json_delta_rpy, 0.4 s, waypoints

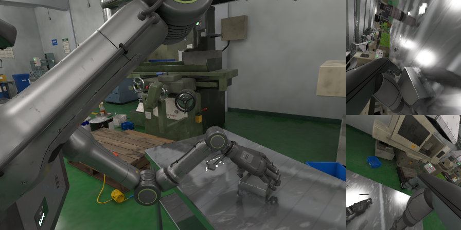R 710 -9 1426, 0 0 -100, 100 0 0, 114, tips 18 -13 147, 25 124 148, 5 125 149, -15 125 145, -33 123 122. L 802 146 812, 47 32 -82, -56 83 0, 114, tips 19 10 148, 25 -120 150, 5 -123 150, -15 -122 145, -33 -117 125. Camera 338 -490 1310, 22 93 -28, 97 -25 -7

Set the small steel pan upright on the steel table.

{"right": {"position": {"x": -0.4, "y": 0.1, "z": 0.4}, "rotation": {"roll": 0.0, "pitch": -0.1, "yaw": 0.0}}, "left": {"position": {"x": -19.7, "y": -14.1, "z": 68.5}, "rotation": {"roll": -0.1, "pitch": 0.1, "yaw": 0.0}, "thumb": {"thumb_x": -1.0, "thumb_y": 3.0, "thumb_z": -1.0}, "index": {"index_x": -0.1, "index_y": -4.4, "index_z": -1.2}, "middle": {"middle_x": 0.1, "middle_y": -1.2, "middle_z": -0.1}, "ring": {"ring_x": 0.0, "ring_y": -3.6, "ring_z": 0.0}, "little": {"little_x": -1.0, "little_y": -6.0, "little_z": -3.0}}}
